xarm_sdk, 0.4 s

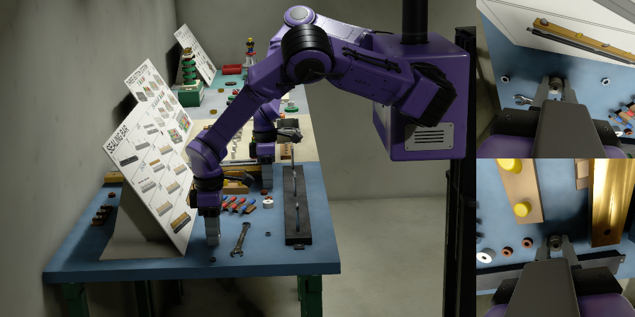R 422 -119 15, 0 0 -100, 2 -100 0, 26. L 538 227 14, 0 -1 -100, 2 -100 1, 27. Base. Camera 346 1603 655, 9 -95 -31, -100 -7 -6
right.set_servo_cartesian([422.5, -118.8, 15.0, 180.0, 0.1, 1.3])
right.set_gripper_position(231)
left.set_servo_cartesian([538.5, 227.4, 14.2, 179.7, 0.1, 1.0])
left.set_gripper_position(242)
base.move(0.0, 0.0, 0.0)

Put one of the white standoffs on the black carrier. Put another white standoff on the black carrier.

right.set_servo_cartesian([422.7, -118.8, 43.7, 180.0, 0.0, 1.3])
right.set_gripper_position(205)
left.set_servo_cartesian([537.7, 227.4, 41.9, 179.6, 0.1, 1.0])
left.set_gripper_position(198)
